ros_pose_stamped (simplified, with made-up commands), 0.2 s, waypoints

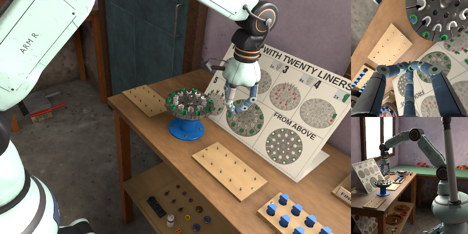R 530 -127 153, 1 -1 -100, 96 28 0, 6, tips 0 -10 146, 10 5 146, -10 6 145. Base. Camera 16 -510 568, 50 62 -60, 81 -59 7
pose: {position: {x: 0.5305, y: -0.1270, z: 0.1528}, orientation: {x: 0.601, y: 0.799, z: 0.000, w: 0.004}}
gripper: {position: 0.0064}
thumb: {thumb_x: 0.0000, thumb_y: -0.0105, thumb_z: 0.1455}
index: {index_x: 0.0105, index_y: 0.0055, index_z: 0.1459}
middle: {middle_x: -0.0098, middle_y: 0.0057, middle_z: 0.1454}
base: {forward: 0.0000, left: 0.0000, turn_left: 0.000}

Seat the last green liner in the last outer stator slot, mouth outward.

pose: {position: {x: 0.5409, y: -0.0579, z: 0.1629}, orientation: {x: 0.887, y: 0.462, z: 0.001, w: 0.003}}
gripper: {position: 0.0000}
thumb: {thumb_x: 0.0000, thumb_y: -0.0069, thumb_z: 0.1437}
index: {index_x: 0.0045, index_y: 0.0023, index_z: 0.1426}
middle: {middle_x: -0.0043, middle_y: 0.0024, middle_z: 0.1428}
base: {forward: -0.0002, left: 0.0000, turn_left: 0.000}
